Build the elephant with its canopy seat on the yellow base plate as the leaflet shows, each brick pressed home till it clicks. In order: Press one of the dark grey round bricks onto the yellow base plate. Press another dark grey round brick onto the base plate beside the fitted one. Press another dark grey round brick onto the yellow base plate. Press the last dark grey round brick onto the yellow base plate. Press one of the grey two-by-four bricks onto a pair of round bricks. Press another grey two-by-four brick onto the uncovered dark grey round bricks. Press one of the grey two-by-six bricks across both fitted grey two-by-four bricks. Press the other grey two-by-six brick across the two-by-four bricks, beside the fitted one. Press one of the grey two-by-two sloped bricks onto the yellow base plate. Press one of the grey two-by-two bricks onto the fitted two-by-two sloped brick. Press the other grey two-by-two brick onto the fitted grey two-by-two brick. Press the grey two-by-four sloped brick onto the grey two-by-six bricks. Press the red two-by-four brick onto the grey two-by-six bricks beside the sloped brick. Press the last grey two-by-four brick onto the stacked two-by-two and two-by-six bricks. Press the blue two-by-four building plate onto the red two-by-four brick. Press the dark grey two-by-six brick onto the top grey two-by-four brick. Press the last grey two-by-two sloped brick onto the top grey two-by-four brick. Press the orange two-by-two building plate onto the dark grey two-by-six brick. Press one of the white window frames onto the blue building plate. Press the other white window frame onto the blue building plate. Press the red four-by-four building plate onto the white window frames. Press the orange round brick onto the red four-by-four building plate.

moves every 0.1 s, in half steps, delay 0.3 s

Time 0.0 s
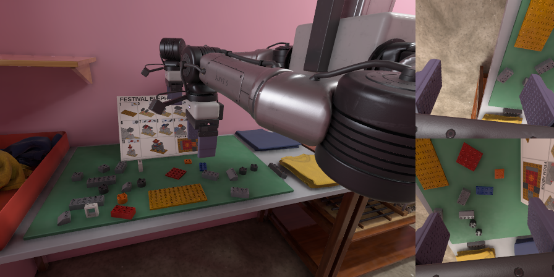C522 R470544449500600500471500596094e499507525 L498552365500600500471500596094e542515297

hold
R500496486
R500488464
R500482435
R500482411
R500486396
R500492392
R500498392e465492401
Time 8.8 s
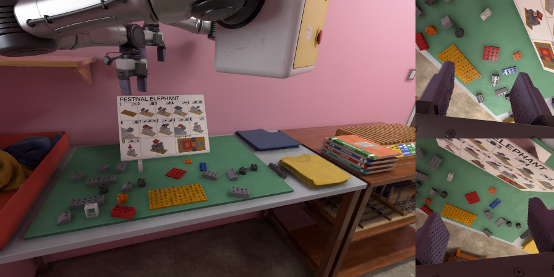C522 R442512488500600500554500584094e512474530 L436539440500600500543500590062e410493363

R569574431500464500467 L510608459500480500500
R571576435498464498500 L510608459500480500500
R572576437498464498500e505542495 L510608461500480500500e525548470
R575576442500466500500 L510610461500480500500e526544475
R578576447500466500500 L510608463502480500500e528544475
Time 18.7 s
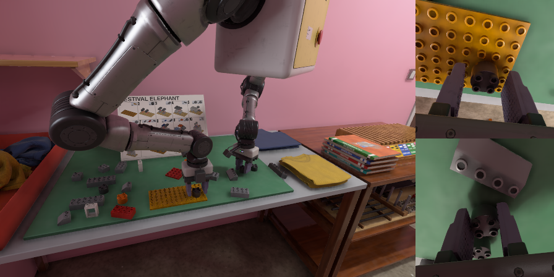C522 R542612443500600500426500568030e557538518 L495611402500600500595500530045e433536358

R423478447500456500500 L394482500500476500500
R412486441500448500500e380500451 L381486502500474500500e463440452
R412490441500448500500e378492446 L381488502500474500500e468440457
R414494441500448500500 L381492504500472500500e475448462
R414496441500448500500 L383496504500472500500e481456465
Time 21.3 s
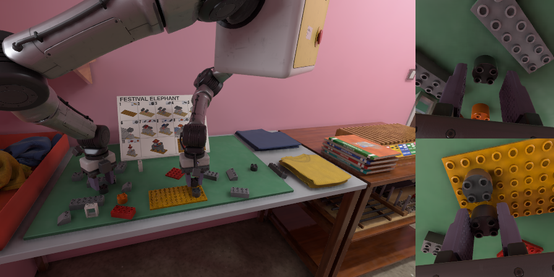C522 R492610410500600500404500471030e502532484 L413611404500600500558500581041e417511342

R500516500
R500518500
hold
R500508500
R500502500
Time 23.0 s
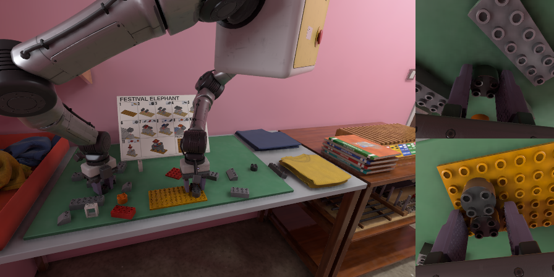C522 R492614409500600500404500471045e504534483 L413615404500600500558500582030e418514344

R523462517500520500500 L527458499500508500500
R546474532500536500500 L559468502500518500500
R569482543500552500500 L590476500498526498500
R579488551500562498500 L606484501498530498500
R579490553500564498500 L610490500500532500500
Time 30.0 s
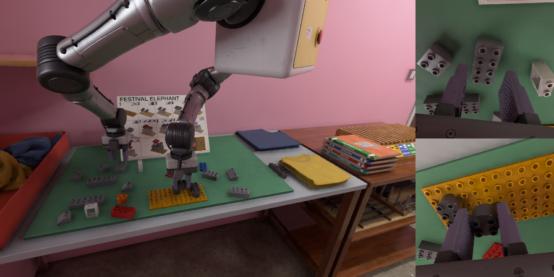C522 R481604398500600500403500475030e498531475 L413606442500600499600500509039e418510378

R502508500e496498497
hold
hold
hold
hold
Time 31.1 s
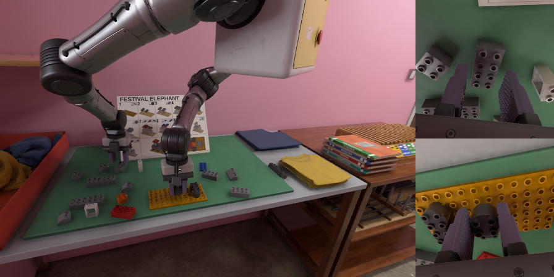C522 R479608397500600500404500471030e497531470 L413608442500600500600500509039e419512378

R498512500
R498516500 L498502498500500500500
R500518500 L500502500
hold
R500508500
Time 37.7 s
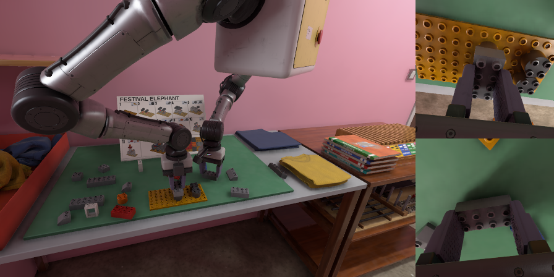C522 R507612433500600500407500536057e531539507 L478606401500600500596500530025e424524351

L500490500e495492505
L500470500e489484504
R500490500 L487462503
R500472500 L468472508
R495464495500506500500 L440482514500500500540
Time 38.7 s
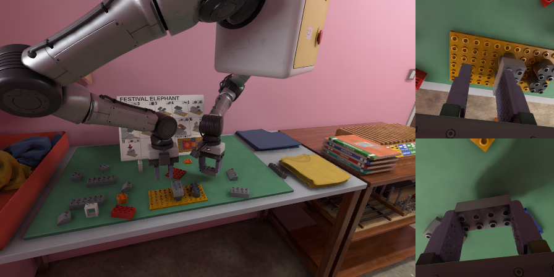C522 R506607432500600500409500541057e530539507 L467599404500600500595500530032e418515349

R471484443500554500500e492528441 L397508524500498500540
R471492443500552500500e490528439 L396512521500498500537
R472498447500548500500 L396514521
R476504450500546500500 L397518522e495492525
R480504459500538500500 L404520521
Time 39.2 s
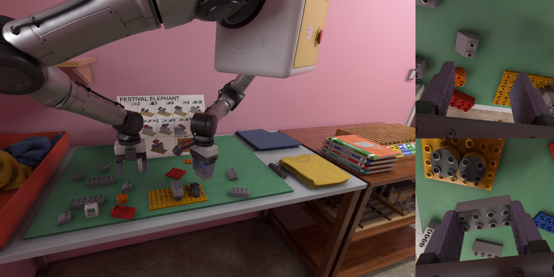C522 R499601416500600500439500579057e529547494 L436599410500600500595500531070e414505348

R485504472500526502500 L410522520
R493506486500514502500 L427522516500498502500
R499508496 L452516513
R500508500 L476510505
R500506500500500500500 L491504502
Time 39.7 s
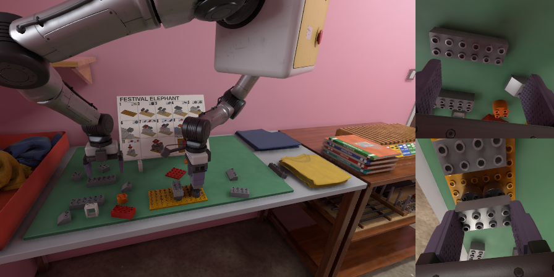C522 R493602406500600500469500595057e528552480 L410604415500600500595500531094e413503354

R500504500 L498502500
hold
hold
hold
R500504500500500500508 L502510500
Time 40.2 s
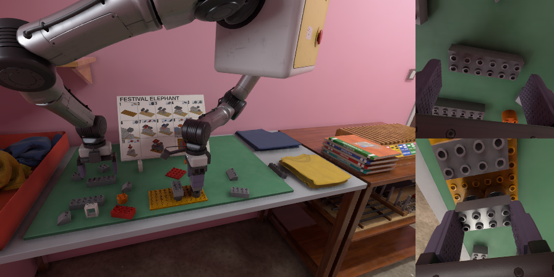C522 R493603405500600500470500595057e529553479 L405606416500600500595500532094e413505356

R500508500 L502520500
R502510500 L502524500
R502512500 L500522500
R500520500 L498516500
R500528500 L500512500500500500460
R500532500 L500506500500500500460
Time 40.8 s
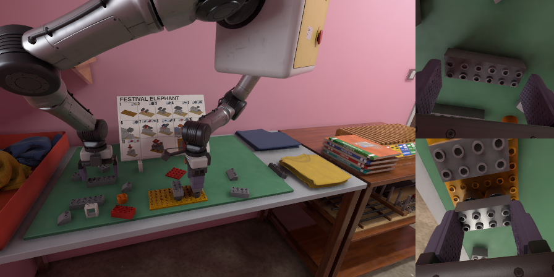C522 R493605406500600500470500595057e529553479 L406610416500600500595500532094e414507357

R500526500 L500502498500500500460
R500516500 L498500498500500500460
R500506500 L498502498500500500490
R500502500 L498502498500500500490
L500502498500500500490
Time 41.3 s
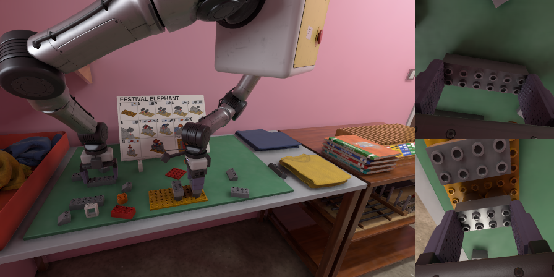C522 R493606406500600500470500595057e530553478 L406612417500600500595500532089e415509358

hold
hold
hold
hold
R500502500500500500510
R500502500500500500507
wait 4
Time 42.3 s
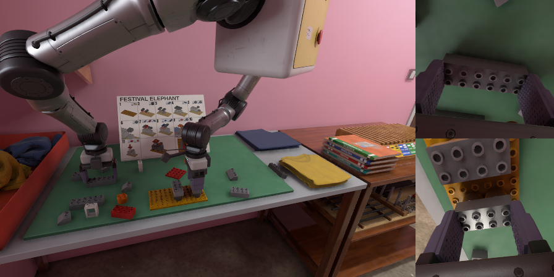C522 R493606406500600500470500595057e530554478 L406612416500600500595500532089e415509358

R500492500
R500470500
R504464503500492500500
R509476508500480500500
R515490515500462500507e482482529
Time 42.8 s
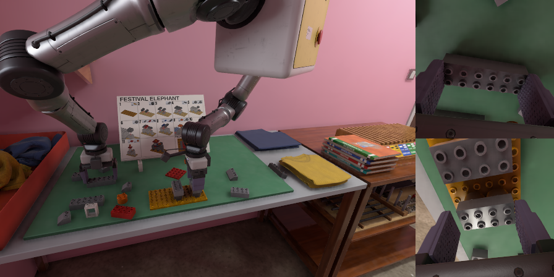C522 R493606405500600500470500595067e530554478 L406612416500600500595500532089e415509358

R521494519500446500500e476474536 Le499496506
R526494522500438500500e476472538
R528496522500436498500
R528498524500436498500 L500492500
R526496522500436500500 L500472500
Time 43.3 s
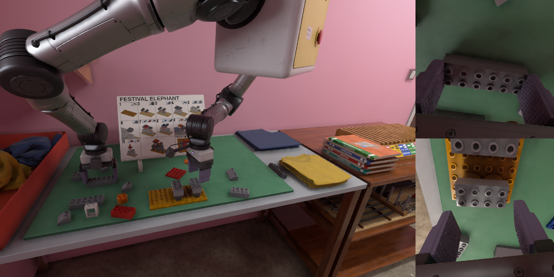C522 R497600409499600500442500581064e526550484 L406612416500600500595500532089e415509359

R526498522500434500500 L511460498
R524498523500434500500 L529458496
R526500524500436500500 L558464494
R528500522500436500500e472464525 L588464492e494480478
R528502522500436498500 L607468487500502498500e496486481
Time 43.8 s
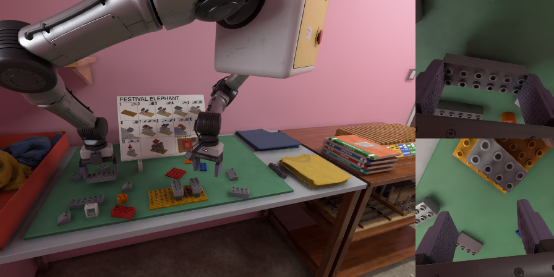C522 R504599415500600500406500534071e521542493 L407606416500600500595500532089e414506357

R526502522500436498500 L613472487e501500486
R526504522500436500500 L613478485e504510493
R528506522500434500500 L617482485e506516501
R526508524500434500500e489478514 L617484487500502500500
R526508524500436500500e518498520 L615486487
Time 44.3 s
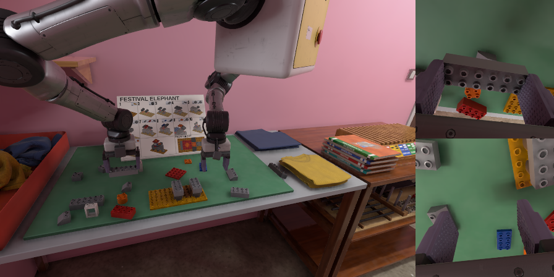C522 R510599420500600500402500482071e514533499 L429598414500600500595500531089e412502351

R528508524500436498500e541514527 L617492487
R528508522500434498500e538512524 L619500488
R526510524500434500500e534510523 L611508488
R526510524500436502500e540512523 L600512488
R528510522500436500500e548516524 L582512488
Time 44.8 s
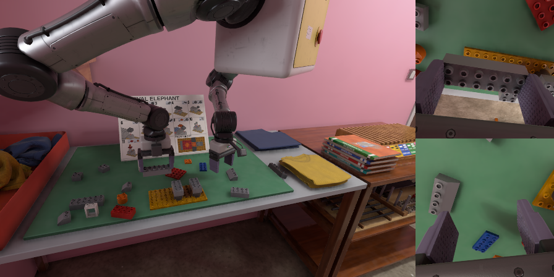C522 R518601427500600500433500425071e515530504 L463594410500600500595500531089e415509354

R528512522500434500500e550514523 L559510492500502500500
R524512521500438500500e549512520 L529508496
R520512521500442500500e543508517 L510506500
R517510516500452500500e534506513 L502508500
R512508511500468500500e523504509 L500508500
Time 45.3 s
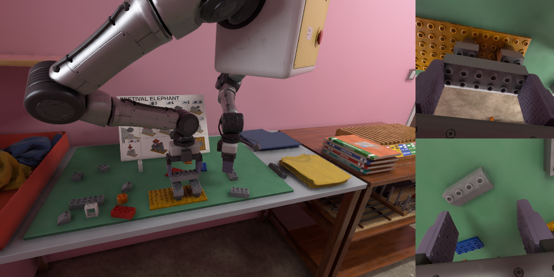C522 R525604433500600500487500401071e526533510 L484597407500600500595500530089e422522361

R507506506500482500500e513504505
L498502500
hold
hold
hold
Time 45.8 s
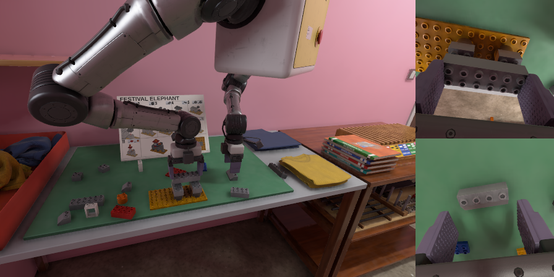C522 R528606436500600500519500402071e534535514 L485599407500600500595500530089e423524361

R502510500 L500500502500498500508
R504520499 L499502504
R502524498e513512495 L500504502
R500522500e519514496 L500506500
R500516500e523512497 L500508500
R500510500500502500460e521510498 L500512500
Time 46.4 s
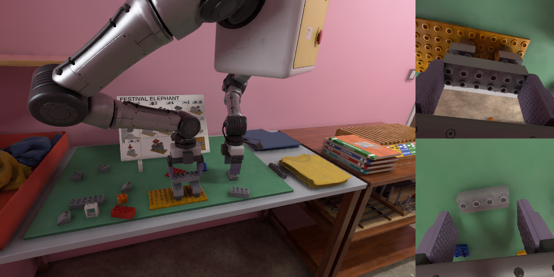C522 R529608436500600500518500402071e534536513 L484599407500600500595500531089e423524361

R500506500500502500460e513506499 L500520500
R500504500500500500460 L500528500
R500502500500500500460 L500530500
R502502502500500500460
R504502503500500500490 L500516500
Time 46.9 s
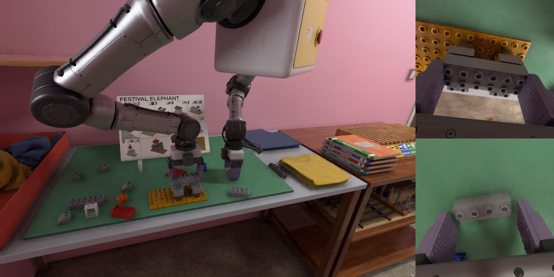C522 R529612436500600500518500402069e539538512 L485601408500600500595500530089e424524361

R504502503500500500490 L500504500
R504502503500500500490 L500502500
R502502502
hold
hold
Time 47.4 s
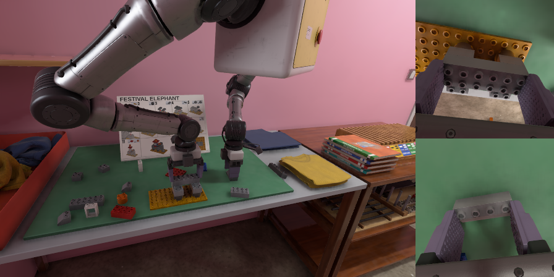C522 R529612436500600500518500402056e539539512 L485601408500600500595500530089e424525361

hold
hold
L500502500500500500510
hold
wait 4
L500492500
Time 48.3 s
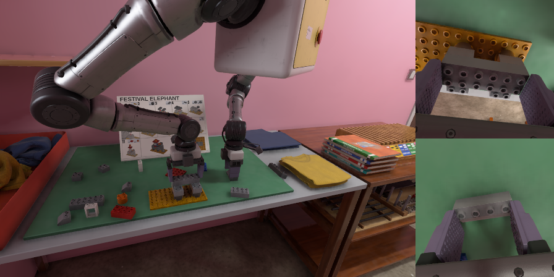C522 R529612436500600500518500402056e539539512 L485601408500600500595500530094e424525361

L500470500
L486462497
L463472490
L435486480
L410490473e465438442
L394494468e468432436
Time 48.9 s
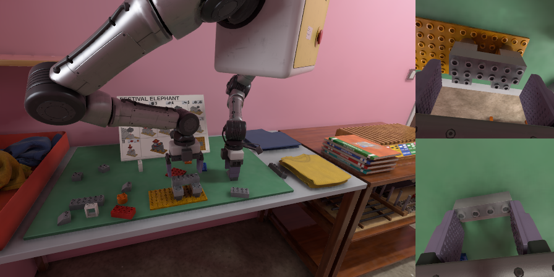C522 R529612436500600500518500402056e539539512 L483596407500600500595500530094e423523360

L388498467e475434434
L388504467
L388512467500502500500
L390518467
L392522469
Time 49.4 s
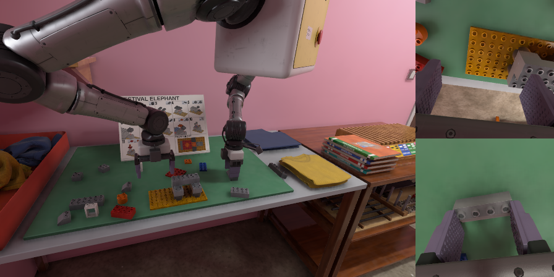C522 R529612436500600500518500402056e539539512 L458594400500600500595500530094e415508346

L392524469
L392528469e506494473
L396530468
L406530470
L425524478500502502500
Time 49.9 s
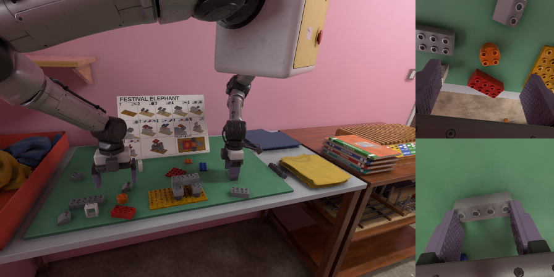C522 R529612436500600500518500402056e539539512 L429599391500600500596500530094e414498334

L450518486
L473512492
hold
hold
hold
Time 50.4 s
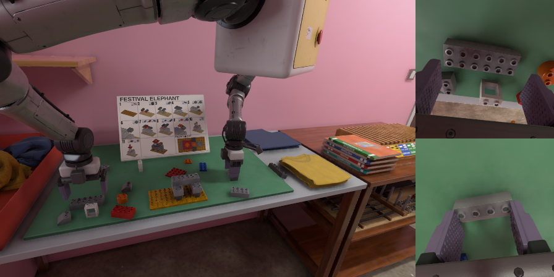C522 R529612436500600500518500402056e539539512 L409606385500600500596500529094e415498331

L500510500
L500520500
L502524502
L502522500
L500518500
